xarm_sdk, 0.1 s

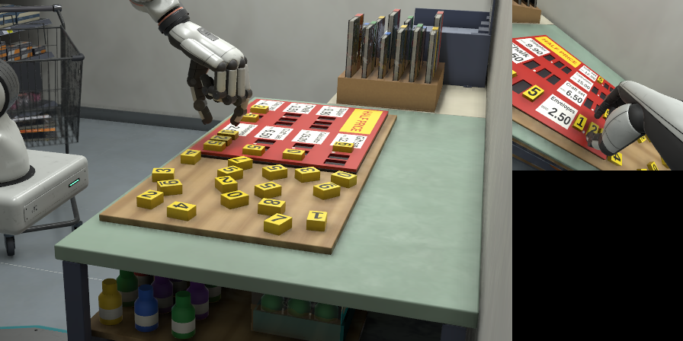R 509 133 937, 4 1 -100, 100 -2 4, 20, tips 22 37 176, 22 96 178, 9 62 103, -14 57 92, -30 56 83. Base. Camera 950 -1244 1319, -24 91 -33, 96 26 2
arm.set_servo_cartesian([509.1, 132.7, 937.3, 177.6, -0.3, 88.6])
arm.set_gripper_position(127)
arm.move_thumb(21.7, 37.1, 176.2)
arm.move_index(22.3, 96.0, 177.8)
arm.move_middle(9.0, 61.5, 103.4)
arm.move_ring(-14.0, 57.5, 92.1)
arm.move_little(-30.3, 55.8, 83.0)
base.move(0.0, 0.0, 0.0)

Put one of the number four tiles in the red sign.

arm.set_servo_cartesian([498.4, 85.0, 937.0, 177.6, -0.3, 89.1])
arm.set_gripper_position(121)
arm.move_thumb(20.7, 37.1, 176.2)
arm.move_index(21.3, 95.9, 177.8)
arm.move_middle(9.0, 61.5, 105.4)
arm.move_ring(-14.0, 57.5, 94.1)
arm.move_little(-30.3, 55.8, 85.0)
base.move(-0.1, 0.0, 0.0)
